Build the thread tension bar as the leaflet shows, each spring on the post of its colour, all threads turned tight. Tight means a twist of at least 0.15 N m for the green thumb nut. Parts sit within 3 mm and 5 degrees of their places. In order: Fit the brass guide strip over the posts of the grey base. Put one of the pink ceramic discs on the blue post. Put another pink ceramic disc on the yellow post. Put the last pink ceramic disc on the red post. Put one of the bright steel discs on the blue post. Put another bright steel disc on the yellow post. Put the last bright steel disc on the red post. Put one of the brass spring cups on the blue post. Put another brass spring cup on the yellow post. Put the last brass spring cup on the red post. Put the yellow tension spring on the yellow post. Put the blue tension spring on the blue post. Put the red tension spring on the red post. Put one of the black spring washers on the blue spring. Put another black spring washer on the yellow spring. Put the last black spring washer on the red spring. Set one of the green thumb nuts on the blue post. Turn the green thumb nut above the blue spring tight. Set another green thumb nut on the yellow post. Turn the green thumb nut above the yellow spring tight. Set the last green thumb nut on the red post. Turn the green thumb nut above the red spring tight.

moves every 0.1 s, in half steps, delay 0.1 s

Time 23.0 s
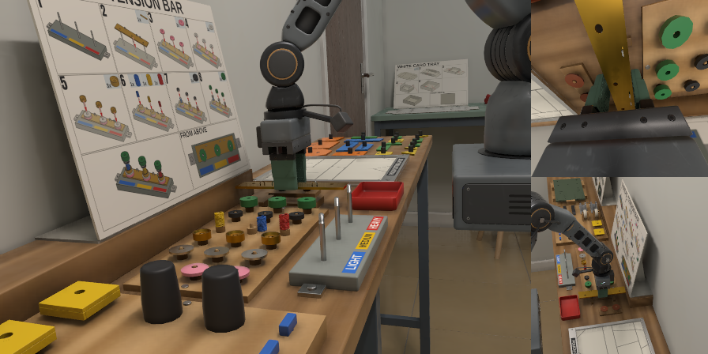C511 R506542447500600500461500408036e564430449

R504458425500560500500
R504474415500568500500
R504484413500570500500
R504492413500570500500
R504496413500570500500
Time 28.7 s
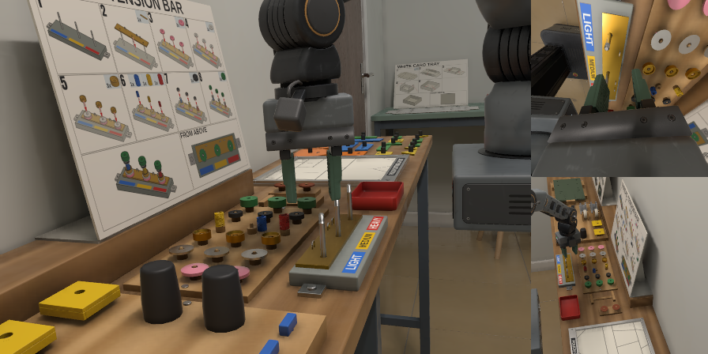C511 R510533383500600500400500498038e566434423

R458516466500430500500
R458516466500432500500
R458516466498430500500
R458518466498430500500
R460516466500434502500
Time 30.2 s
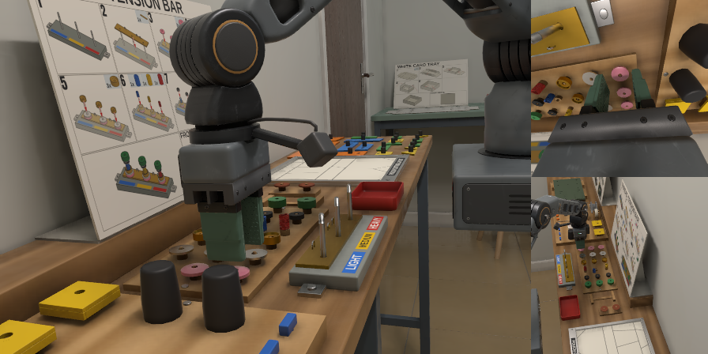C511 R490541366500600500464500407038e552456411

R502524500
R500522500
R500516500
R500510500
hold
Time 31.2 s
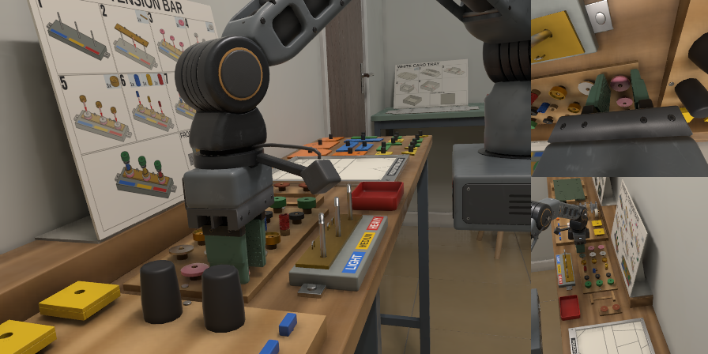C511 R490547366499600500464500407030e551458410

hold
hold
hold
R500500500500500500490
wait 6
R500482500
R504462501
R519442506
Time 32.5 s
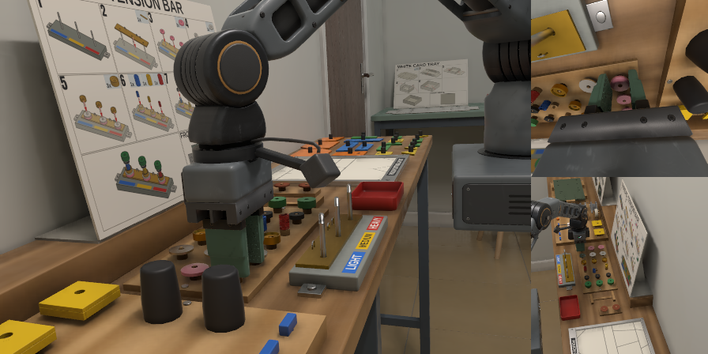C511 R490543366499600500464500407029e552456411

R541432510
R566450516
R582472519
R578488519
R562496516
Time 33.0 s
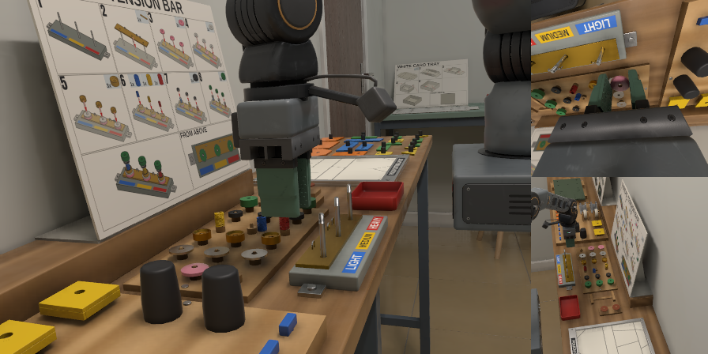C511 R506532370499600500464499407029e562442415

R539500511
R521500506
hold
hold
R500500500
hold
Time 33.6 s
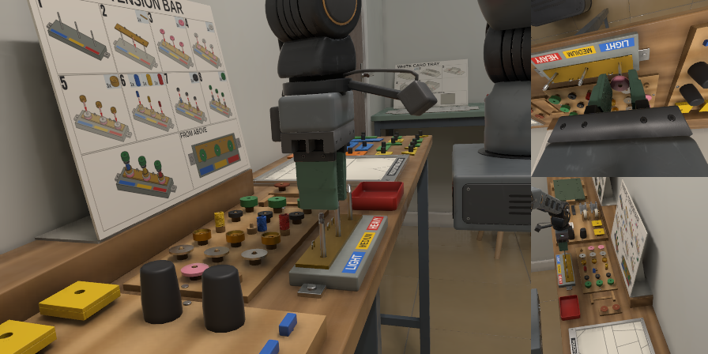C511 R513532372500600500464500407029e568436418

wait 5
R502508500
R502520498
R502532498
R502540500
R500546502
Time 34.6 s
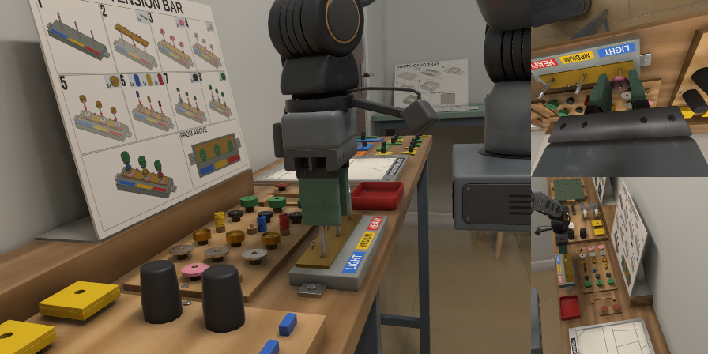C511 R514537372500600500464500407029e566438416

R500546500
R500532500
R500518500
hold
R500502500
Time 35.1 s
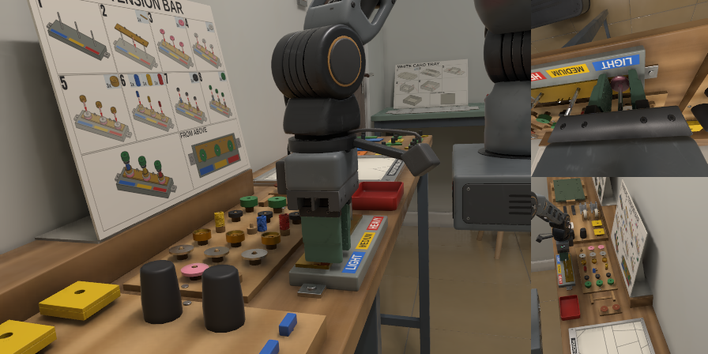C511 R514546372500600500464500407029e563442414

hold
hold
R500500500500500500510
hold
hold
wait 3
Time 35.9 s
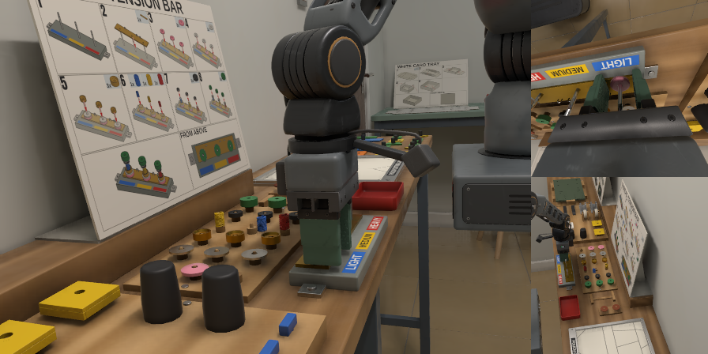C511 R514546372499600500464500407039e563442414

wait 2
R500486502
R496474501
R476476500
R449484499
R427492499500500498500
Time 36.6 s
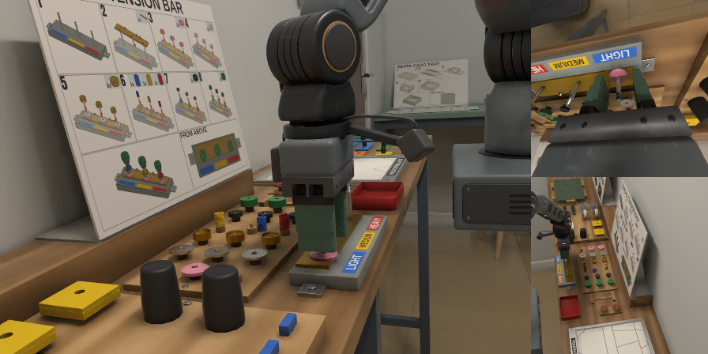C511 R511542372499600500464499407039e563441415

R411496498
R405500496
R407502497
R425502498
R443502498
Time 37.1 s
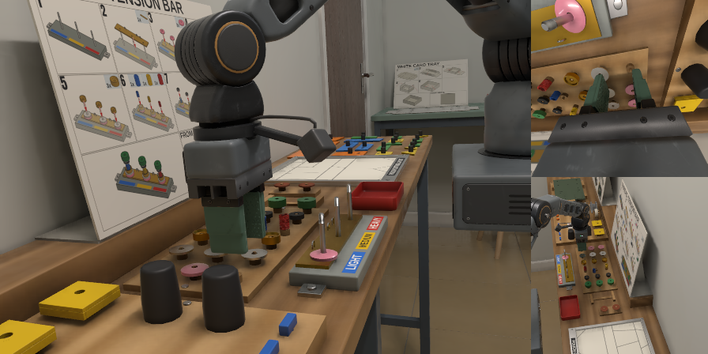C511 R488541371501600500464500407039e551455413

R464500499
R482500501
hold
R498500500
hold
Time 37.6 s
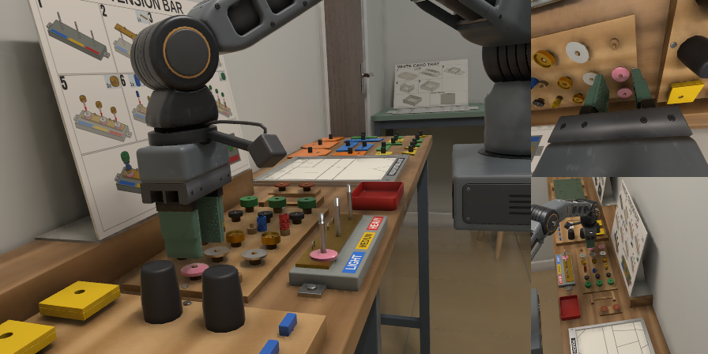C511 R479541371500600500464500407039e546463413

hold
R502510500
R502520500
R500524500
R500522500
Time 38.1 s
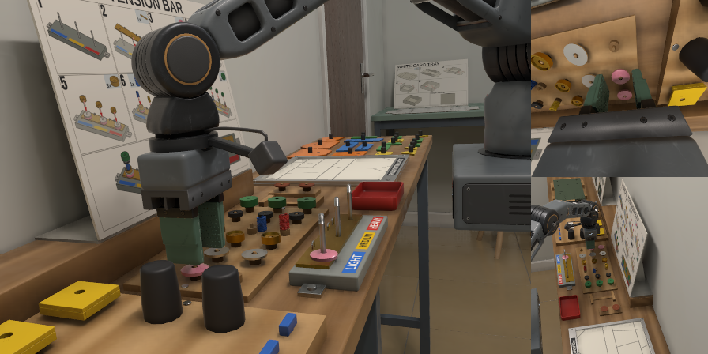C511 R479543371500600500464500407039e546464413

R500518500
R500510500
R500504500
hold
R500500500500500500483
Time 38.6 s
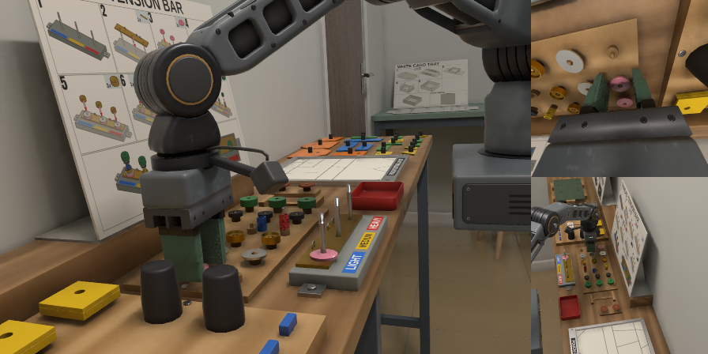C511 R479547370500600500464500407039e545466412

hold
hold
hold
hold
hold
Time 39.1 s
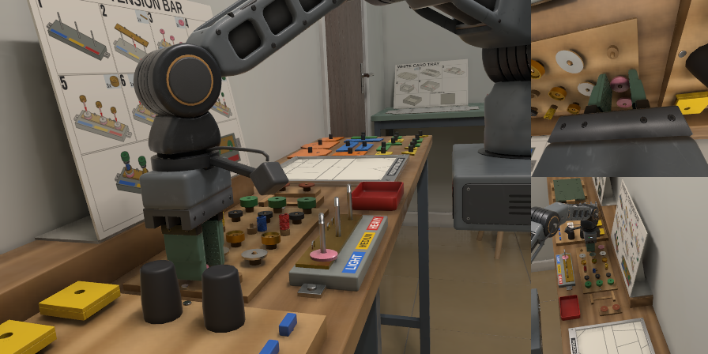C511 R479547370500600500464500407029e545466412

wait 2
R502482500500500500490
R504464501
R521448508
R543442518
R564450528
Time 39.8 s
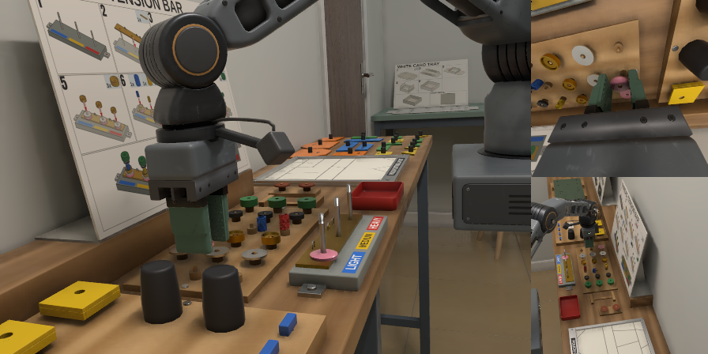C511 R482539372500600500464500407029e547460413

R579466535
R587482537
R591490537
R590496539
R585498536
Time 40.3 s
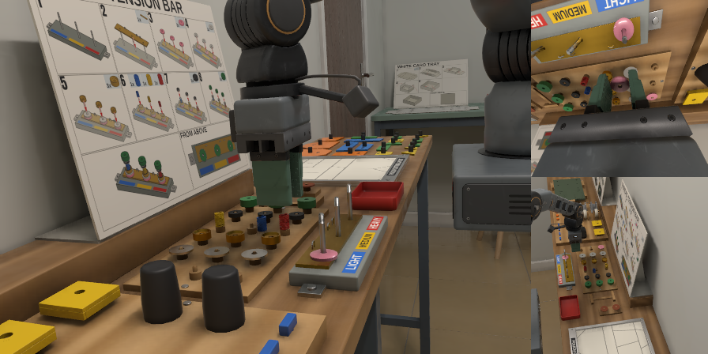C511 R504532382500600500464500407029e562438421

R570500529
R553500522
R532500514
R517500507
hold
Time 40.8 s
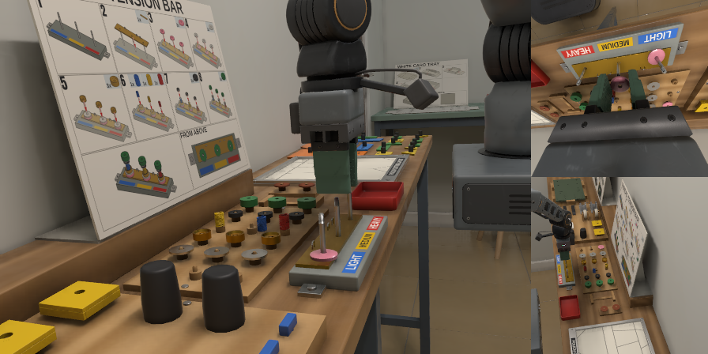C511 R519532388500600500464500407029e573429426

hold
hold
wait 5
R500510500
R500520500
R500532500
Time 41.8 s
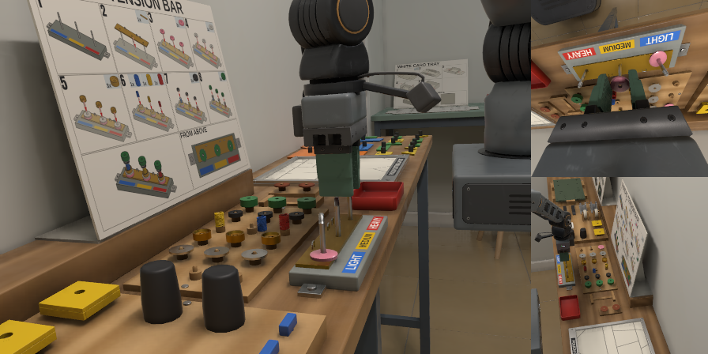C511 R520534388500600500464500407029e573429426

R500540500
R500544500
R500544500
R500534502
R500520500
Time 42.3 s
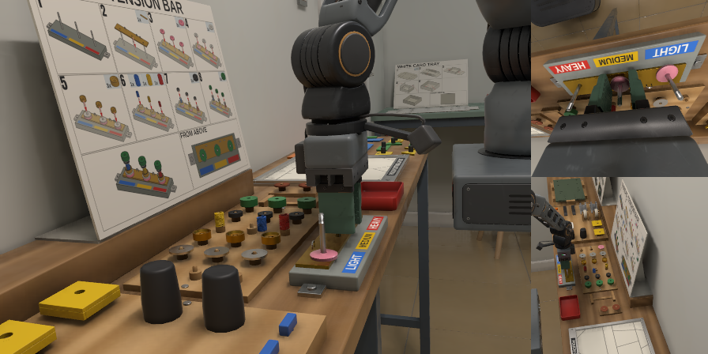C511 R520545388500600500464500407029e568434422

hold
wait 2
R500500502500500500510
R500500502500500500509
hold
hold
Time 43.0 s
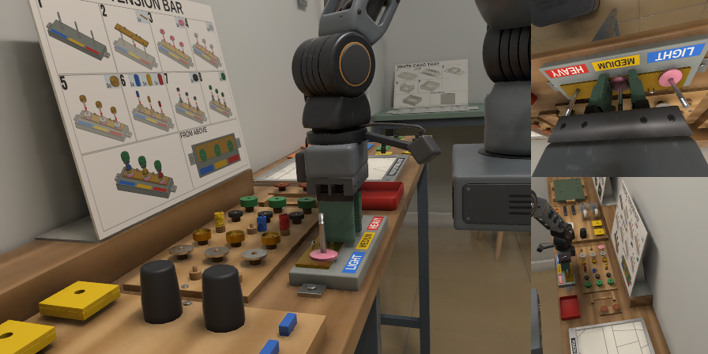C511 R520547388500600500464500407031e566435422

hold
hold
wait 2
R500482500
R498462500
R493446497
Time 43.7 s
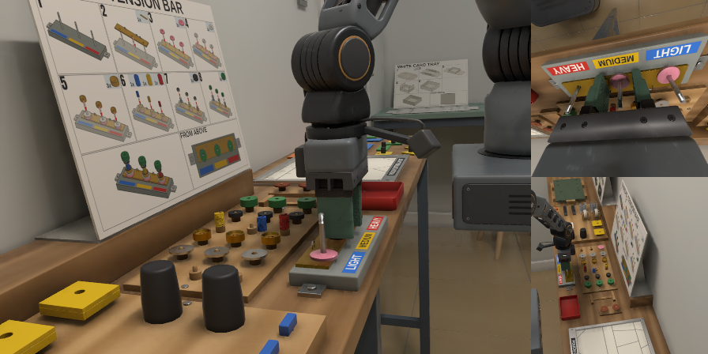C511 R519544388500600500464500407038e567434422

R479440494
R449458488
R420482481
R405504476
R403514476
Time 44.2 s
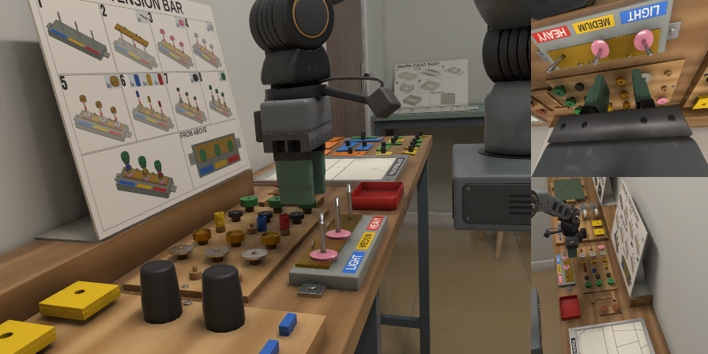C511 R506533385500600500464500407038e566434423

R403520476
R403522476
R404522478
R405520476
R422518479
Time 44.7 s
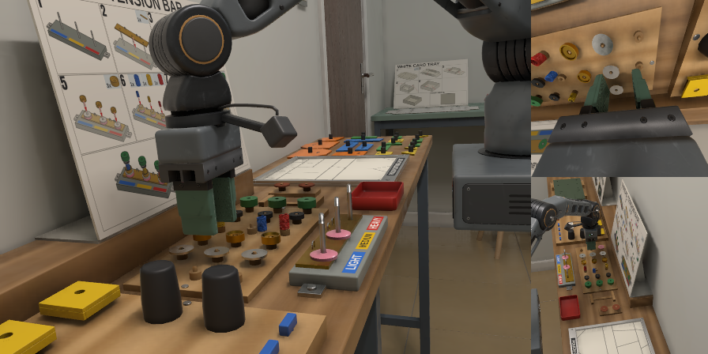C511 R479538378501600500464501407038e549455417

R442514485
R463510491
R480506496
hold
R498500500
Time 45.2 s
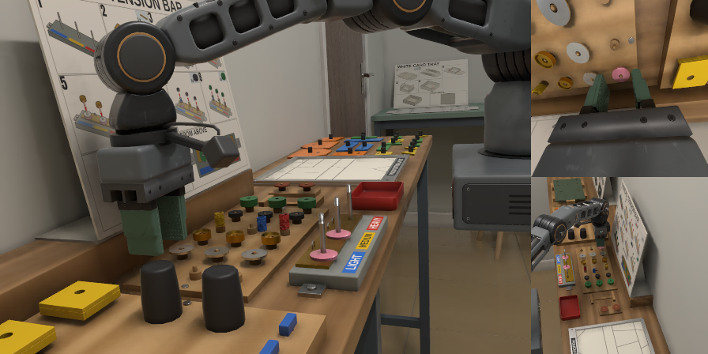C511 R468541375500600500464500407038e540475415

hold
hold
R500510500
R500520500
R500524500
R502524500
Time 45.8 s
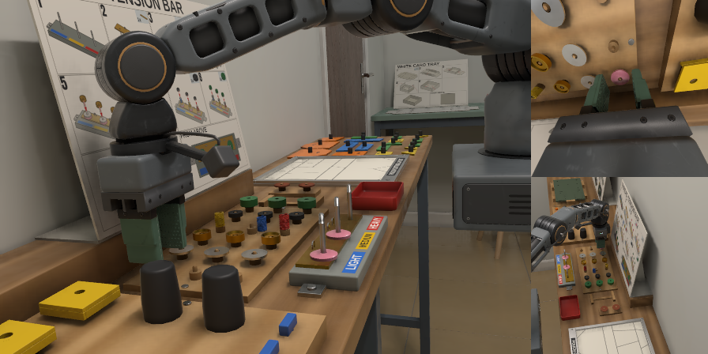C511 R467544375500600500464500407038e540476415

R502518500
R500510500
hold
R500500500
R500500500500500500484
hold
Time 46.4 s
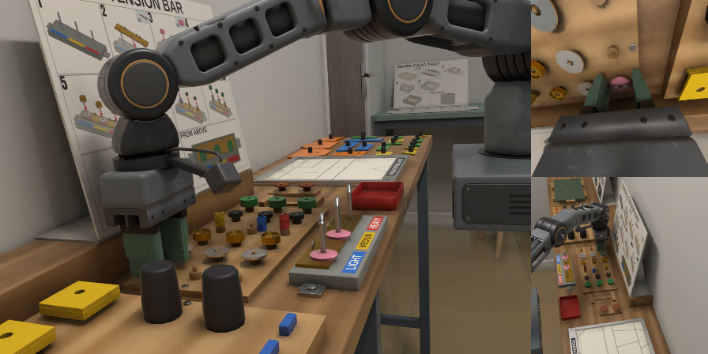C511 R468547375500600500464500407038e540478414

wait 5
R500500500500500500490
hold
hold
hold
hold
R502480500
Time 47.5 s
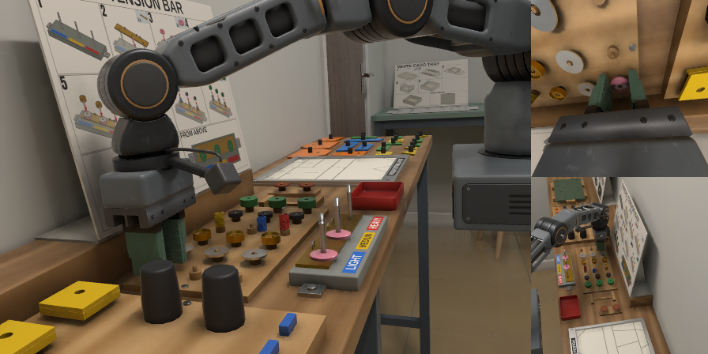C511 R468547375500600500464500407029e540478414

R507460503
R530444516
R558444529
R580454539
R591472546
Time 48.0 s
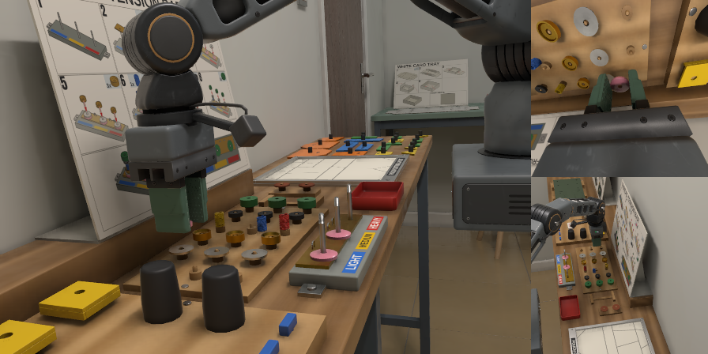C511 R479535380499600500464500407029e548455419

R597482549
R599488549
R597494549
R597500549
R599500549
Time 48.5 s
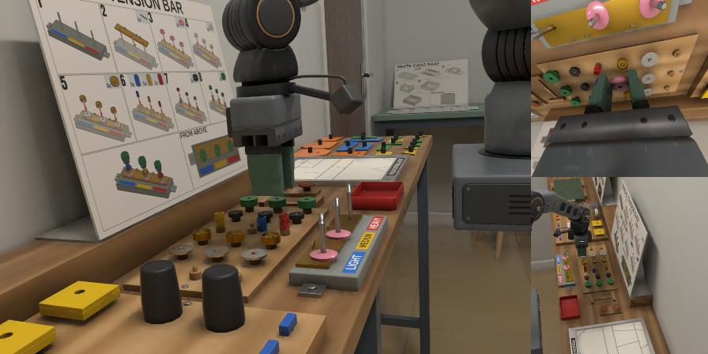C511 R503532393500600500464500407029e562436426

R595500546
R578500539
R562500530
R539500520
R521500510
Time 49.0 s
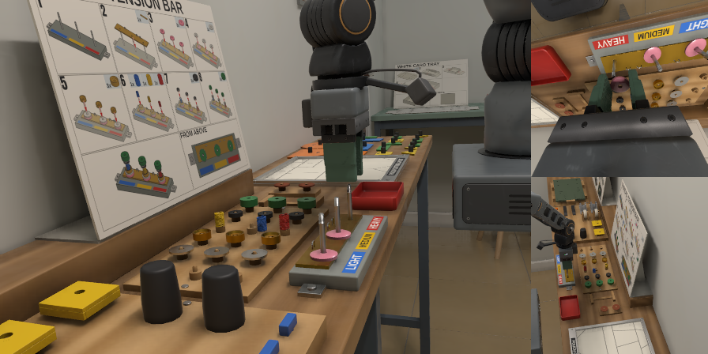C511 R524532404500600500464500407029e577425434

R507500505
hold
R500500500
hold
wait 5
R500510500
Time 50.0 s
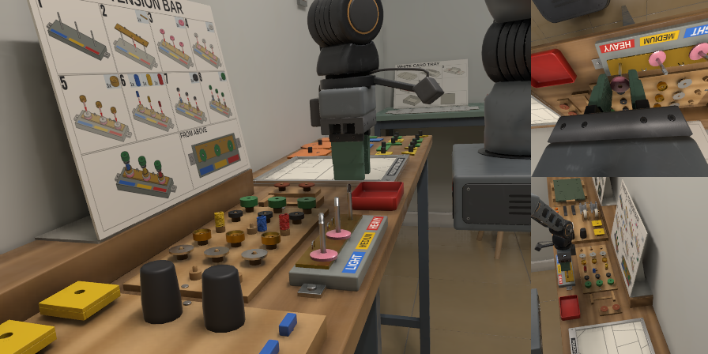C511 R526532405500600500464500407029e579424435

R500520500
R500530500
R500540500
R500548500
R500548500
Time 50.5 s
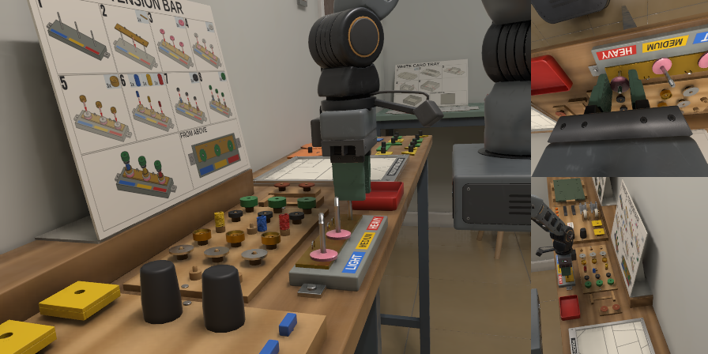C511 R526540404500600500464500407029e575426432

R500534500
R500518500
hold
R500502500
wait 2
R500500500500500500510
R500500500500500500509
hold
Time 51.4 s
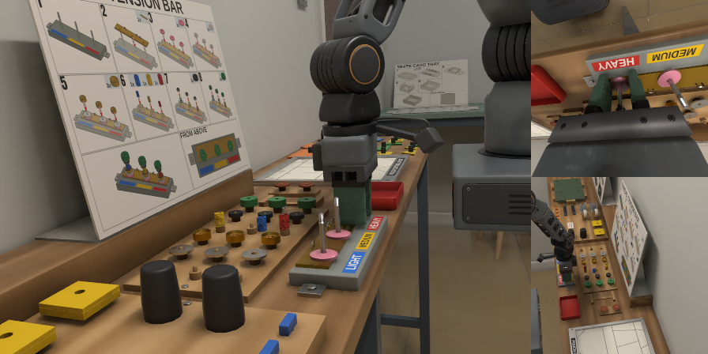C511 R526547404500600500464500407029e570430430

hold
hold
hold
hold
hold
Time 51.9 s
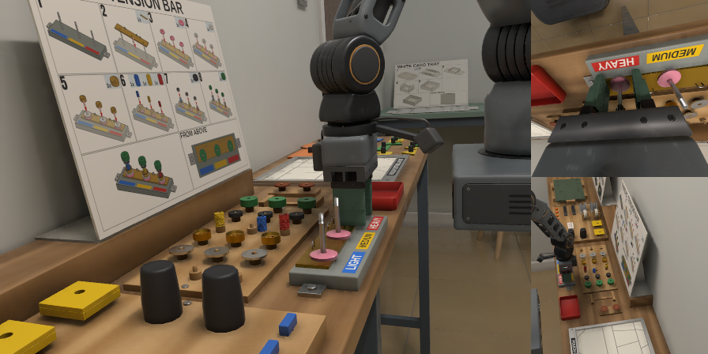C511 R526547404500600500464500407038e570430430

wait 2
R500498502
R500482500
R500462500
R496438497
R487426492
R467446471
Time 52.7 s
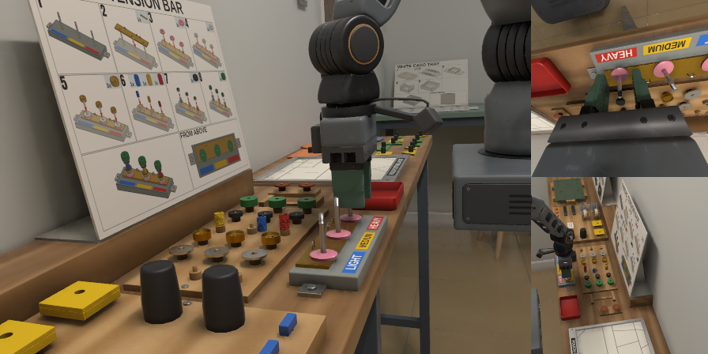C511 R525536404500600500464500407038e577425433

R444476453
R429508442500500500500
R424526439
R424534437
R426536439
